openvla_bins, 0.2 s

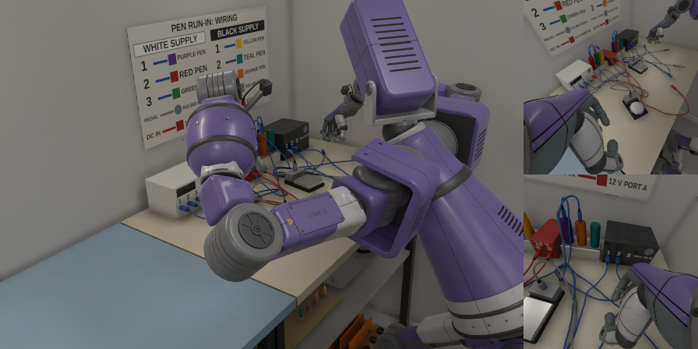R 233 -103 1628, -10 99 3, -57 -8 82, 11, tips 17 28 106, 17 66 108, 7 43 74, -10 40 66. L -6 -3 1026, 47 84 27, 33 12 -94, 15, tips 17 -26 107, 17 -68 108, 6 -44 74, -10 -40 66. Base. Camera 1456, -5 -92 -40

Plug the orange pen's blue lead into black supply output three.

136 135 113 133 88 115 31 128 128 128 128 128 128 128 128 128 128 128 128 128 128 128 128 128 128 40 128 128 128 128 128 128 128 128 128 128 128 128 128 128 128
